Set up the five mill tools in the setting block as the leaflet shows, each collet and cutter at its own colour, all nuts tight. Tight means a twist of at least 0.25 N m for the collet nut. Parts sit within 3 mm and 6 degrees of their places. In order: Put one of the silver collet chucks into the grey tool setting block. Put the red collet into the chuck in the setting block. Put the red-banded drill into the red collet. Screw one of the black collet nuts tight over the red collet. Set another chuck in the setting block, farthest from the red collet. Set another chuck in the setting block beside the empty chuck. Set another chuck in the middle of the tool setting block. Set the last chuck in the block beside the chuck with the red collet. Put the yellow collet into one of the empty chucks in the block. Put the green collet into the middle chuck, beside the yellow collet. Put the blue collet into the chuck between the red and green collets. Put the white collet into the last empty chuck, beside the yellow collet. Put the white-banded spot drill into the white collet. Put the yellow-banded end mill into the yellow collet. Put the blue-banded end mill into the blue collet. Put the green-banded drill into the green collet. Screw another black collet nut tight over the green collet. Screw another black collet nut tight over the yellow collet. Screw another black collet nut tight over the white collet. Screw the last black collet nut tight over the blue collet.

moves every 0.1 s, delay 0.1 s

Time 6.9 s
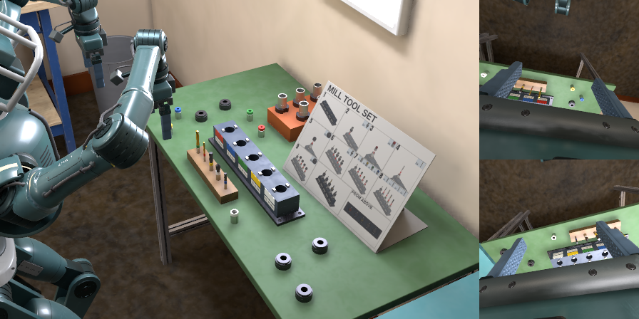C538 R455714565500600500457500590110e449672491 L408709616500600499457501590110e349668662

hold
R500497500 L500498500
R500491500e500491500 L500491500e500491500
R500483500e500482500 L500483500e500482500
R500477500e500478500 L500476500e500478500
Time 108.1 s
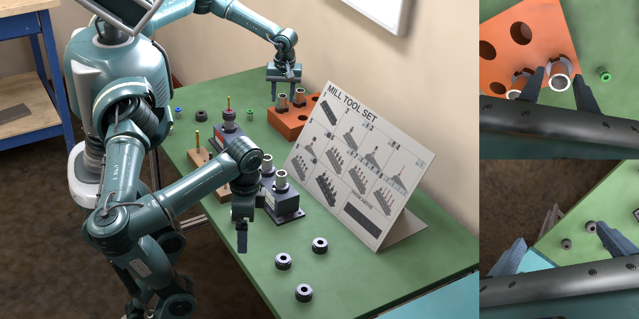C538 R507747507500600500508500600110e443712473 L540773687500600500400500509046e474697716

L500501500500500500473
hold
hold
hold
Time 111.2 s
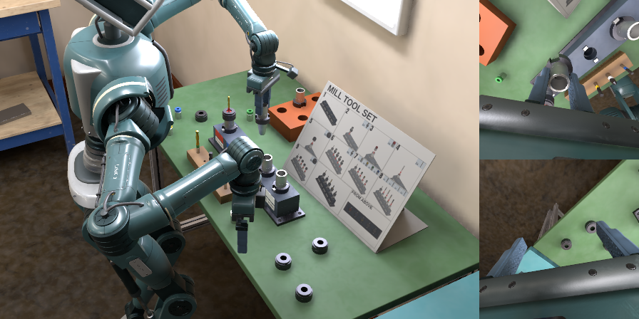C538 R507747507500600500508500600110e443711473 L521749634499600500451500413030e484677698

L489499471500482499500
L490501472500483499500
L491504475500484500500
L493507482500487500500
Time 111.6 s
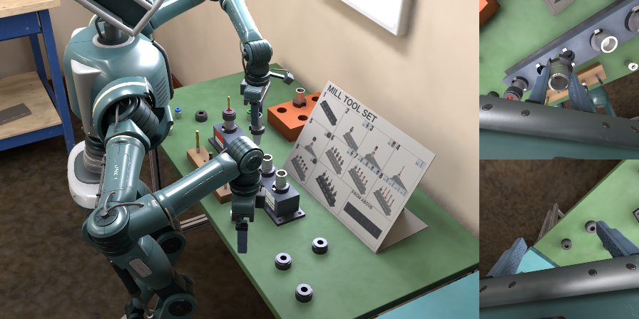C538 R507747507500600500508500600110e443712473 L517750621500600500475500403030e487674689

L496508490500491500500
L498504496
hold
hold
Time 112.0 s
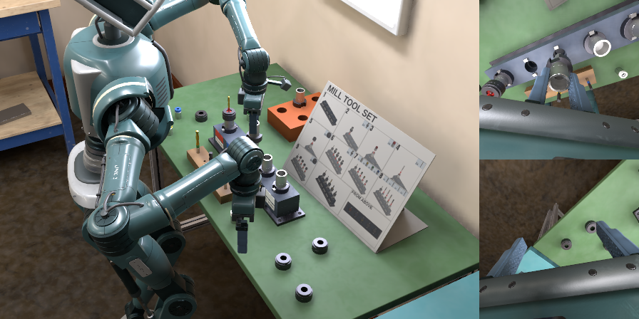C538 R507747507500600500508500600110e443712473 L515753617500600500486500401030e489675684

L500507499
L499515498
L499520499
L500520500
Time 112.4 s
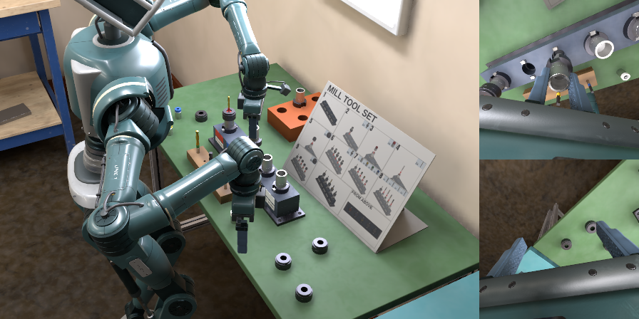C538 R507747507500600500508500600110e443712473 L515758617500600500486500401030e490676683

L500518500
L499515500
L499512500
L500509500
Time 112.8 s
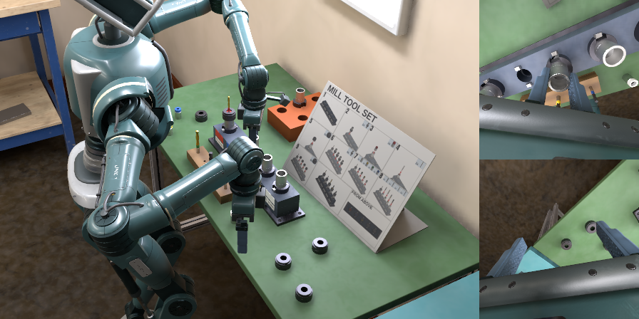C538 R507747507500600500508500600110e443712473 L515766617500600500486500401030e492681682

L500508500
L500508500
L499504500
hold
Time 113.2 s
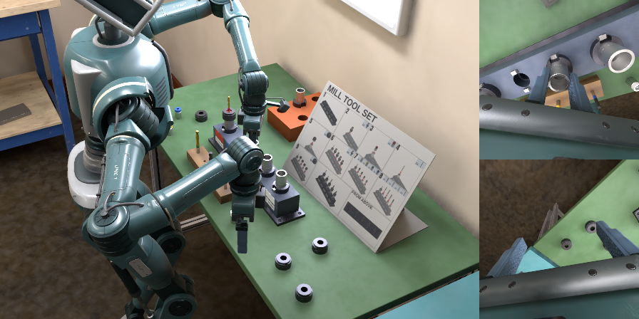C538 R507747507500600500508500600110e443712473 L515770617500600500486500401030e493683681

hold
L500499500
L500500500500500500512
hold
hold
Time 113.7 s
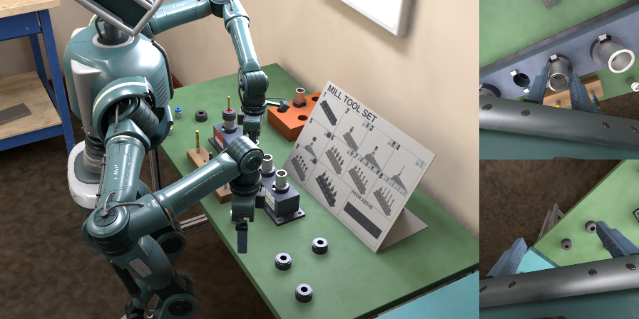C538 R507747507500600500508500600110e443712473 L515770617500600500486500401038e493683682

hold
L500499500
L500495500
L500490500
L500486500
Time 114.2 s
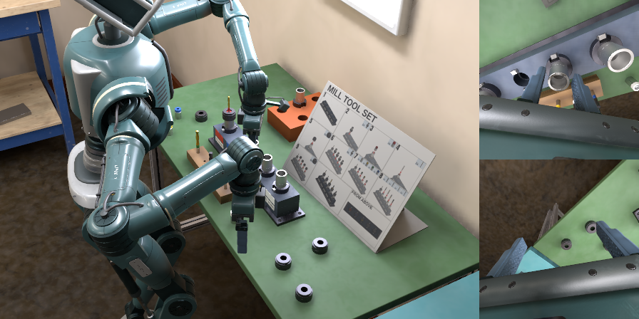C538 R507747507500600500508500600110e443712473 L515769617500600500486500401042e492683682

L501483503500500500504
L507480514500499500500
L514479527
L519485537
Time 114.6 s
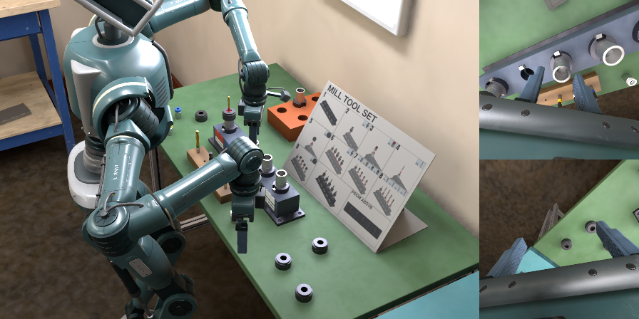C538 R507747507500600500508500600110e443712473 L516761619500600500487500401046e491679685

L522491543500499500500e488497526
L522496545
L522498545501499500500
L523499545501499501500
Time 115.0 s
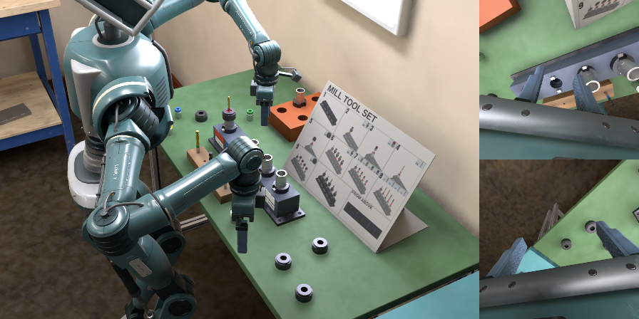C538 R507747507500600500508500600110e443711473 L525757637500600499488500401046e485678697

L523499545
L523500546500499500500
L523500545
L523500545
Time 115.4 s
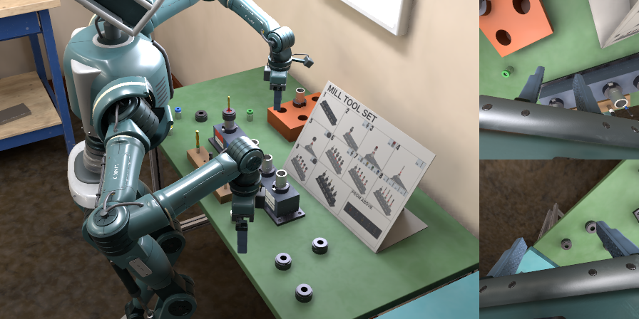C538 R507747507500600500508500600110e443711473 L535756657499600500489500401046e481681705

L523500545501499500500
L523501545
L522502545500499500500
L521505543500499500500
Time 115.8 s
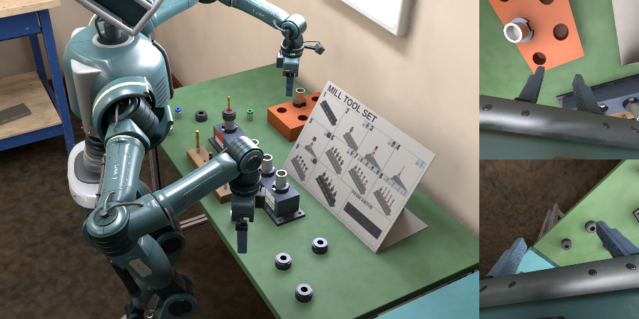C538 R507747507500600500508500600110e443711473 L546756677499600500490500400046e479685708

L520508539501499499500
L515511527
L509512516
L504509508
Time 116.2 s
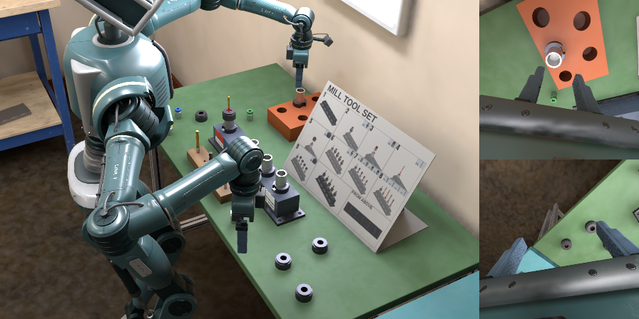C538 R507747507500600500508500600110e443711473 L554760693500600500491500400046e481690708

hold
hold
hold
L501506499
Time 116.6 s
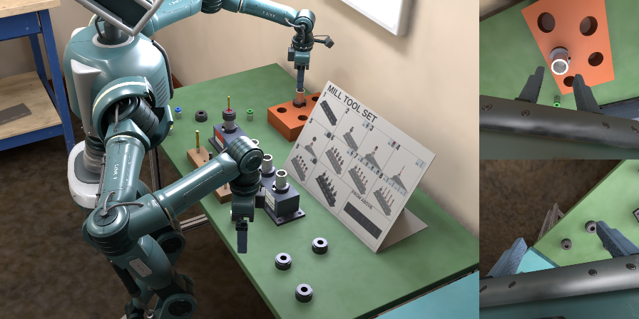C538 R507747507500600500508500600110e443711473 L555762695500600500491500400046e482692707

L502513499
L502518499
L501519500
L499518500
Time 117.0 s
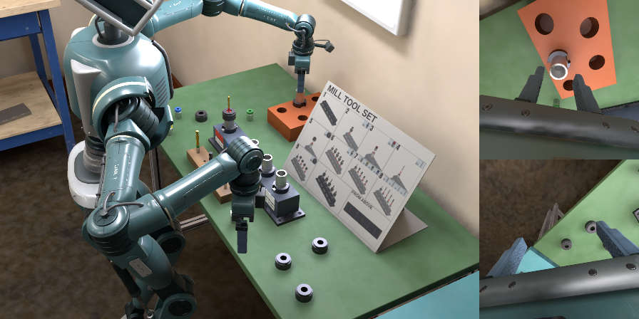C538 R507747507500600500508500600110e443711473 L555767695500600500491500400046e483695706

L500514500
L500509500
L500505500
hold
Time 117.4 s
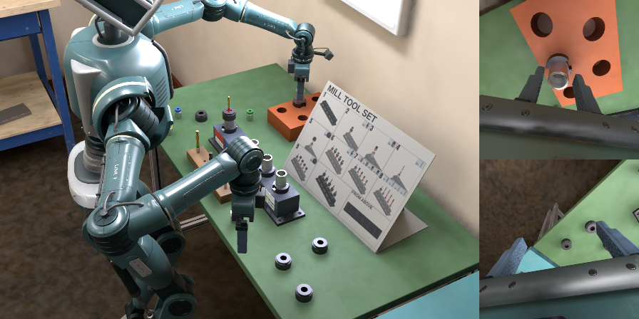C538 R507747507500600500508500600110e443711473 L555773695500600500491500400046e483698706

hold
L500500500500500500472
hold
hold
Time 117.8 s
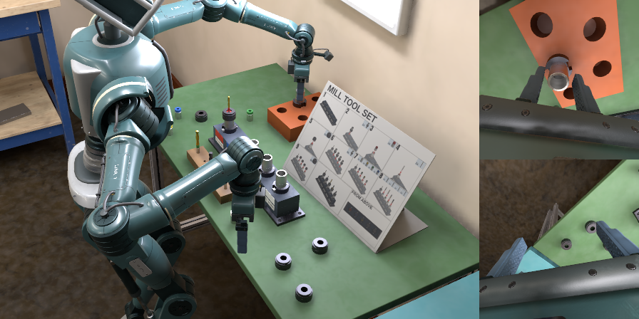C538 R507747507500600500508500600110e443711473 L555773695500600500491500400040e483698706

hold
hold
hold
L500491500
L500481500
